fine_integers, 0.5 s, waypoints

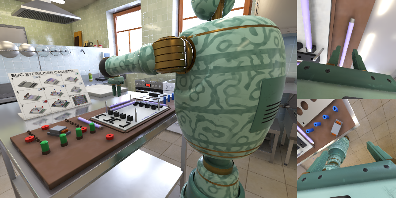R 396 -261 241, 0 0 -100, 0 -100 0, 110. L 621 217 100, 0 0 -100, 94 33 0, 34. Base. Camera -312 565 323, 81 -52 -26, -55 -84 -3
39615,-26137,24099,31411,3,-17,11000,62071,21722,10032,18136,25621,-44,3351,0,0,0

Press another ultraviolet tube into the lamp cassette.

39607,-26159,24088,31415,2,-13,11000,62193,21717,7260,18125,25616,-21,3351,4,0,-1
